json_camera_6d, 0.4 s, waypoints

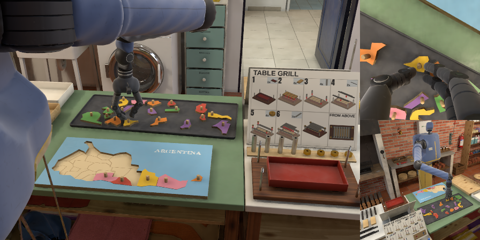R -228 -29 1678, -2 87 49, -97 9 -21, 14, tips 0 -19 177, 15 18 178, -15 17 178. Base. Camera 1670, -2 -86 -50
{"arm": {"position": [-0.228, -0.029, 1.678], "rotation": [0.225, 0.483, -0.846, -0.974, 0.092, -0.206], "gripper": 0.014, "thumb": [0.000, -0.019, 0.177], "index": [0.015, 0.018, 0.178], "middle": [-0.015, 0.017, 0.178]}, "base": [0.000, 0.000, 0.000]}

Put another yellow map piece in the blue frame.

{"arm": {"position": [-0.227, -0.014, 1.687], "rotation": [0.225, 0.484, -0.846, -0.974, 0.092, -0.206], "gripper": 0.014, "thumb": [0.000, -0.019, 0.177], "index": [0.015, 0.018, 0.179], "middle": [-0.015, 0.017, 0.178]}, "base": [0.000, 0.000, 0.000]}
